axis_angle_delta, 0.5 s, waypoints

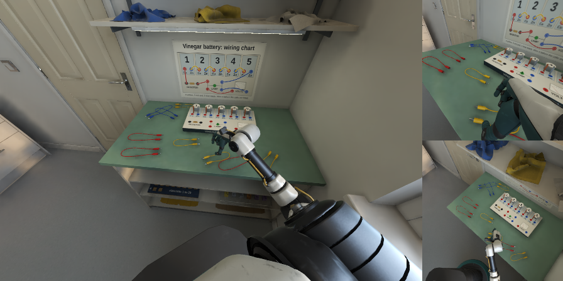R 481 -285 959, 11 47 -87, 97 -23 0, 37, tips 16 9 118, 16 80 113, 6 43 74, -10 40 66, -21 39 60. Base. Head -28 45. Camera 68 -43 1503, 61 -33 -72, -47 -88 0

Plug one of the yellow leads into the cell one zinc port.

position: -0.1 -0.3 -5.9; rotation: -0.57 -0.63 -0.53 0.2; gripper: 1.3; thumb: 0.2 1.9 -1.2; index: 0.2 -1.4 -0.5; middle: 0.0 0.0 0.1; ring: 0.0 0.0 0.0; little: 0.0 0.0 0.0
base: 0.0 0.0 0.0
